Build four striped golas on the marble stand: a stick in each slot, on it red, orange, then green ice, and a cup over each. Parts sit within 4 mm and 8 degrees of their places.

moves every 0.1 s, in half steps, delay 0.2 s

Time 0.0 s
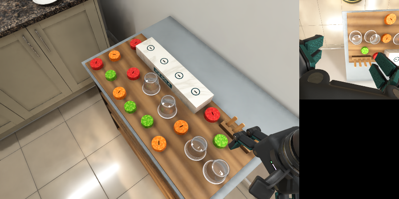C560 R550604267500600500471500596112e508504162

hold
B500500503
B500500511
B501500522
R498500504 B502500533
B502500543
B502500551
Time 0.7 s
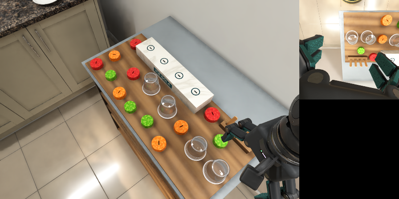C560 R545603276500600501465499594112e510504168

B502500560
R498500502 B503500567
B503500571
B503500576
B503500579
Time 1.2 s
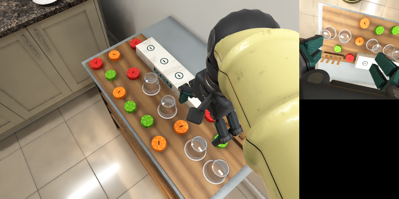C560 R522604305500600500444500583112e513504192

B503500579
B503500577
B504500576
B504500572
B503500565
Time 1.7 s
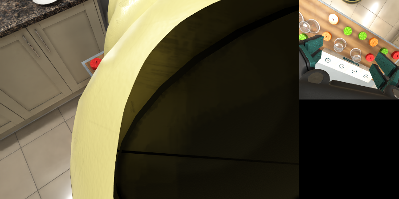C560 R484603332500600500422500563112e508504222

B502500558
B502500550
B502500542
R502500500 B501500531
B501500520
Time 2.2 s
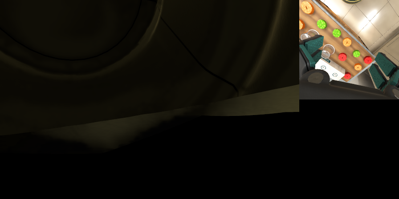C560 R454604345500600500411500545112e500504242

B501500509
R504500500
hold
hold
hold
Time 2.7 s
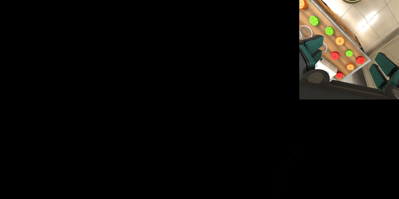C560 R449604347500600500409500542112e499504245

R522500495500496500474
R551500486500492500460
R583500477500488500460
R603500472502482500460e584506461
R613500471502476500460e598512456
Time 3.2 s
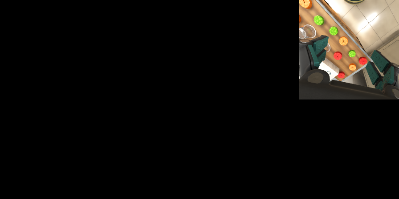C560 R459604344500600500407500537074e506504241

R619502471500472498467e596518454
R617504471500470498500e592522454
R615506469500468498500e592526450
R617506469502466498500e592530448
R617508469502466500500e590536448
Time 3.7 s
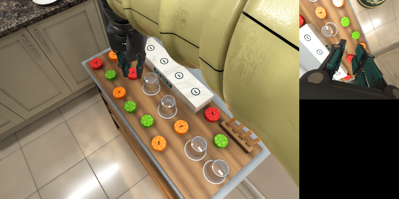C560 R491604336500600502401499511026e533509228

R619512469500464500500e590542448
R617516469500464498500e584548449
R615518471502464498500e580550447
R613522471502466498500e574552449
R615528471502468498500e572554451
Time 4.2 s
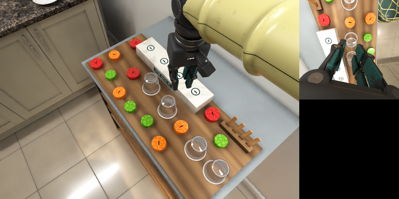C560 R524608328498600504403499477026e558522213

R611534470500468500500e566558455
R607544472500470500500e560560458
R601556474500472498500e553560464
R583572479500476498500
R563582485500482500500
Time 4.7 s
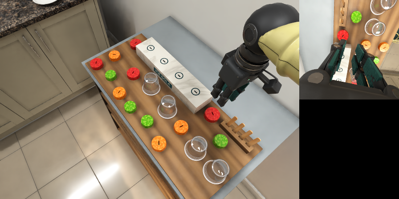C560 R554619320497600505414500450026e576538201

R534568491500488500500
R512548496
R500522500502498498500
hold
hold
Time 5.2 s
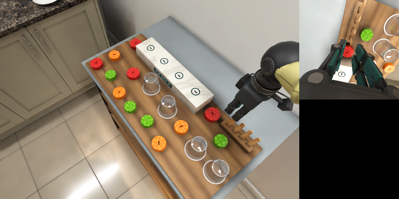C560 R563635318496600505419500441026e582546200

R498500500
hold
hold
R496498500
R496498502
hold
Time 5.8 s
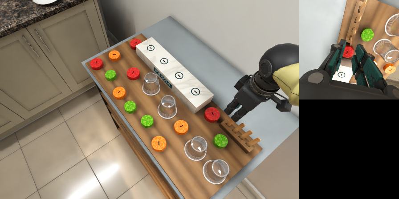C560 R563635318496600505419500441026e582546200

hold
hold
R498526500e510514506
R498550502
R500546502
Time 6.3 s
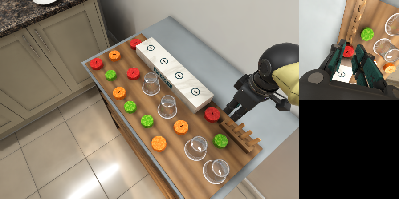C560 R563635318496600505419500441026e582547200

R500526502
R498510500
R498502500502500500474
hold
R500498500500500500500
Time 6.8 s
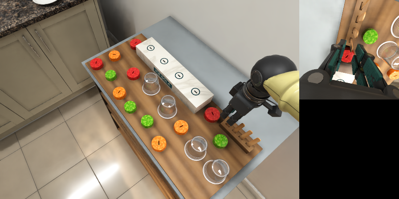C560 R563644318496600505419500441026e584549202

hold
R498496500
R500480500
R500462500
R490450512e490486502
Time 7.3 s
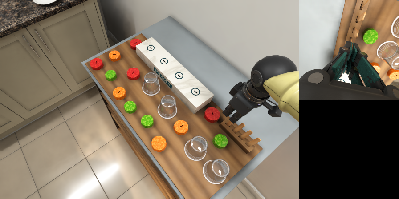C560 R563643318496600505419500441001e583548202

R477448529e483480523
R456456558498500498500e470470559
R437466582e458468586
R426476595e450474602
R426484597500500500500e448480602
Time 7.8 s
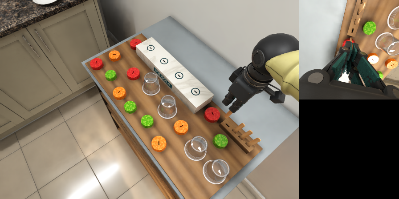C560 R556631327497600505419500441001e576542213

R426488597500500500500e446486604
R426492597500500498500e446494602
R424494601500500498500e440500604
R424496599500500498500e436504601
R424496597500500498500e434510599
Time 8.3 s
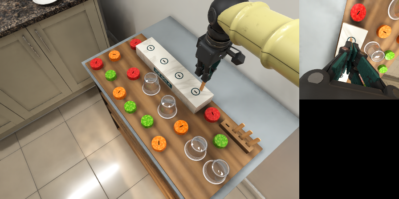C560 R536627354498600503419500441001e561539241

R426498597500500498500e432514595
R426498599e428520595
R426500597500500498500e426526591
R426500597e422534591
R426502597500500498500e416540589
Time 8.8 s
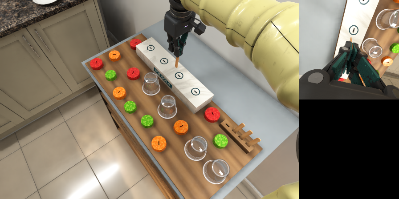C560 R515626381499600501419500441001e541544268

R430506593e417544583
R434508585e423548575
R456514560e444540554
R477518535
R493512514
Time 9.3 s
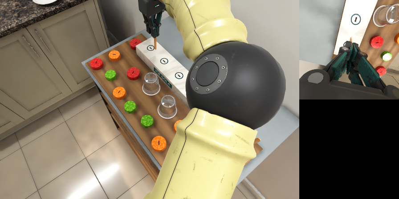C560 R495627405500600499419500441001e520556289

R498502504500500500500
hold
hold
R502500498
hold
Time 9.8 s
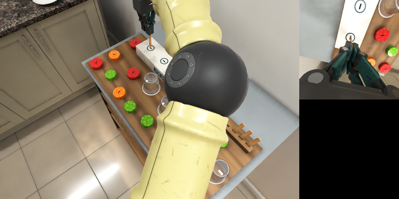C560 R493630408500600500419500441001e518557291

R504502498
R502506500502500500500
R500510500
R500510500
R500510500
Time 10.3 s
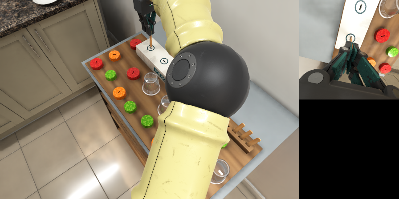C560 R494631408500600501419500441001e519557291

R500510500
R500508500
hold
hold
R498500500
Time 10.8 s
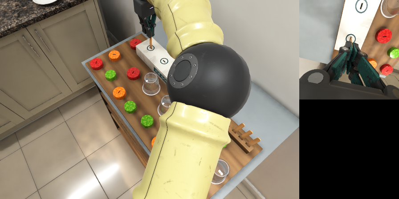C560 R494633408500600500419500441001e519558291

hold
R498514502
R498540502
R500554500
R500542500
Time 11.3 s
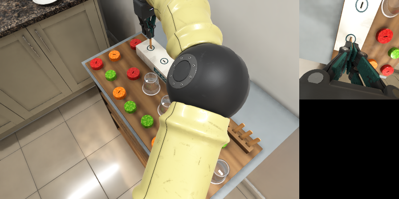C560 R494637408500600501419500441001e519560292

R500520498
hold
R500502500500500500520
hold
hold
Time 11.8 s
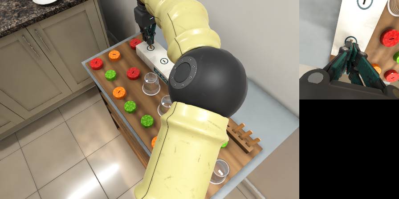C560 R494643408500600501419500441001e520561293

hold
hold
hold
R500486500
R500462500e502490494
R506452488
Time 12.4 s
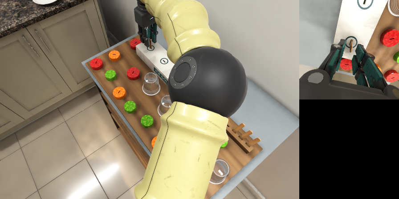C560 R494643408500600501419500441026e519561292

R521462469
R542476444500500502500
R563488418
R574492403502500502500e590452414
R576494397e592460408
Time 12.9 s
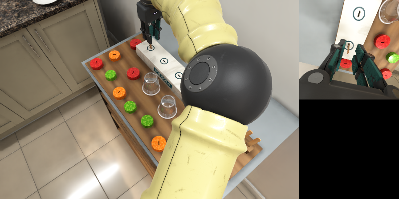C560 R501634399500600501419500441026e530551281

R576496397500500502500e586466405
R578498397500500502500e580472403
R578498397500500502500e576478401
R578498395500500502500e572484399
R578498395e568488397
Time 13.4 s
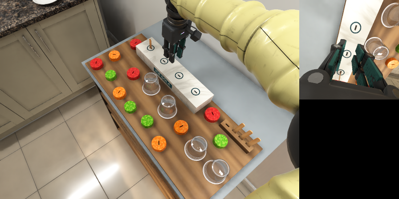C560 R522633372498600503419501441026e554542255

R578500397500500502500e564494395
R576500397e560500392
R576500397500500502500e558508390
R576500399e554512390
R578500397e551518388
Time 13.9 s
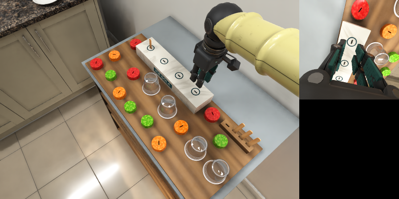C560 R543633343497600505419501441026e571541225

R576500399500500500500e545522388
R572500403e540528392
R557502420
R538510449
R519510477
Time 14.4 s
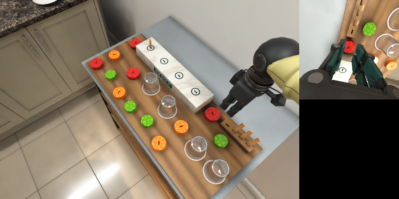C560 R564633316496600507419501441026e583547195

R506504492498502500500
hold
hold
hold
hold
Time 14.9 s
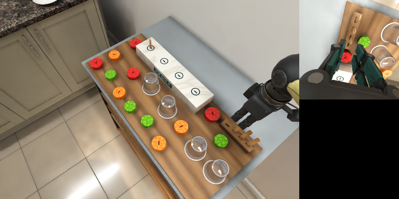C560 R568635311496600506419500441026e584549192

R498526504500498500500
R496550504
R498548504498500500500
R498526502
R496508500
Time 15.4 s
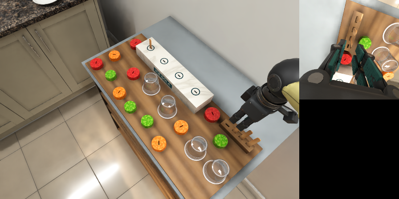C560 R567642312496600506419500441026e585550195

R498500500500500500474
Re504508496
hold
hold
R498498500
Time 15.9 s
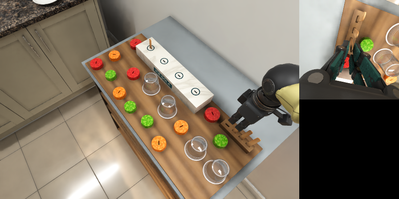C560 R567644312496600505419500441001e586551195

R498482498
R498464500
R492450510
R479446527
R458452556e474468553
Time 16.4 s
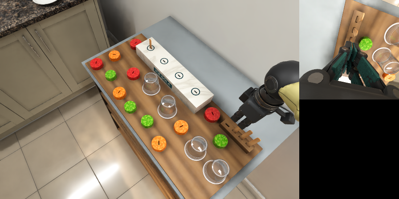C560 R567639312496600505419500441001e584549194

R439464578498500498500e465466583
R430476591e458466598
R426482595500500498500e454472604
R426488597500500498500e450480604
R426492595e448488602
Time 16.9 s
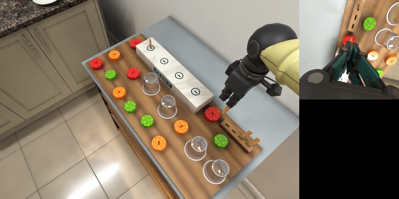C560 R553628331497600504419500441001e574540217

R424494597500500500500e444492604
R424494599498500498500e440498604
R424496597e438504602
R426498597500500498500e436508597
R426500597500500498500e434514595
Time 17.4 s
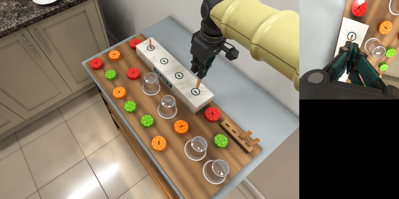C560 R532626357498600501419499441001e557538245

R428502595500500498500e432520593
R428504591e432524587
R437508584500500498500e437528580
R458514558
R477518531
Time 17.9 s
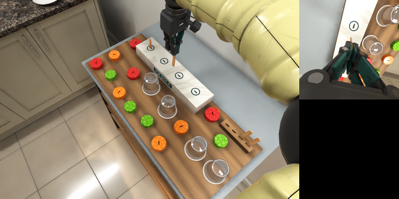C560 R512627382500600499420499441001e539544271

R492512512
hold
hold
hold
hold
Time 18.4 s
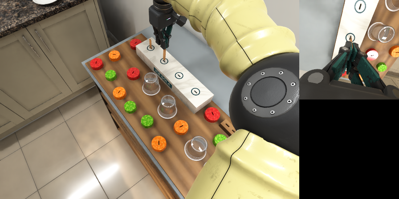C560 R507630389500600500419500441001e535546275

R502500498
R506498498
R504498498
hold
hold
hold
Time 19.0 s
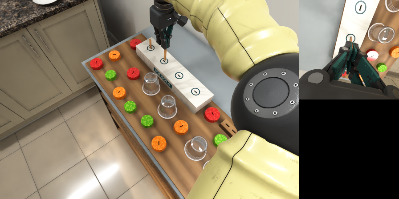C560 R508630388500600500419500441001e536546274

R498502500
R498506502502500502500
R498510502
R498510502
R498510500
R498510500
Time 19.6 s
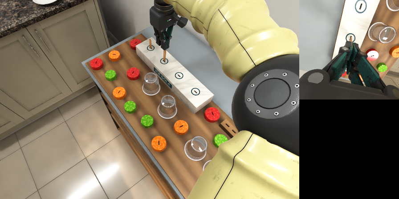C560 R508631389499600501419500441001e536547275

R500508500
hold
hold
hold
hold
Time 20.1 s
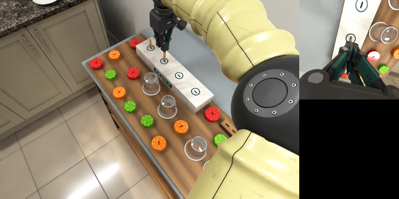C560 R508633389499600501419500441001e536547275

R498528500
R498552500
R500552500
R500532498
R498514498e508510500
R498502500502500500520
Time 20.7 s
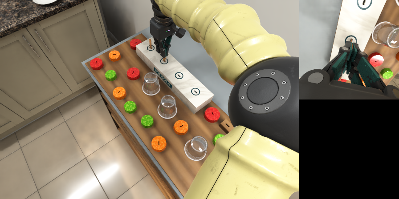C560 R508643389499600500419500441001e537550277

hold
hold
hold
R500496500
R500476500
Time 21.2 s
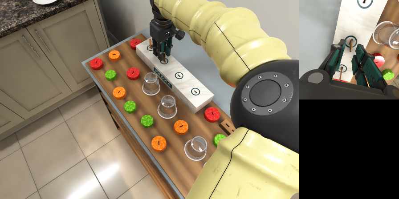C560 R508643389499600501419500441026e538551277

R502456496
R513454481
R530468461
R553484434e553474436
R568492411e569474417
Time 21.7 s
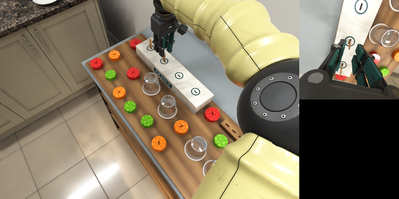C560 R511635385499600502419500441026e540546271

R576494399500500502500e574476405
R576494399500500502500e570480401
R574496401500500502500e566486399
R576498399500500502500e564492397
R578498397e562498392
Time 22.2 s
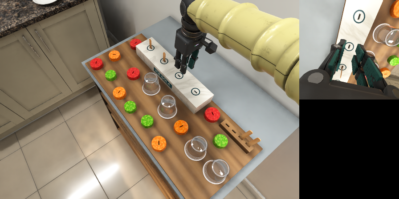C560 R531633359498600503419500441026e559540246

R578498395500500502500e560502390
R578500397e557508388
R576498399500500500500e551514388
R576500401500500500500e547520388
R576500399e545526386
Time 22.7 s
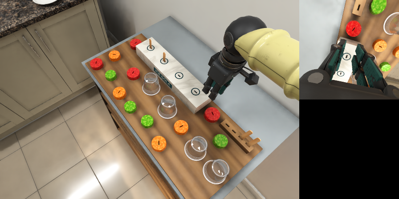C560 R552633331497600505419500441026e575541215

R574500403500500500500
R566500413
R547504438498500500500
R525508467
R511508486
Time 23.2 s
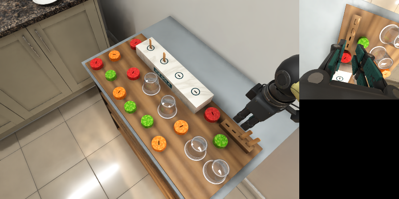C560 R571634307496600506419501441026e585549187

hold
hold
R500498500
hold
R498500502
R496500504
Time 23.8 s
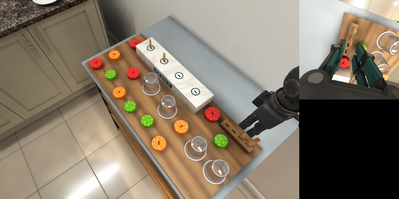C560 R572635305496600505419500441026e585550186

R496500504
hold
hold
R498524500e508514504
R498548502
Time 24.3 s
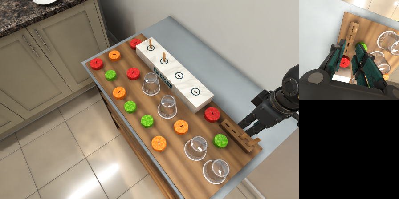C560 R572635306496600505419500441026e585549186

R500546502
R498528502
R496510500
R498500500500500500474
hold
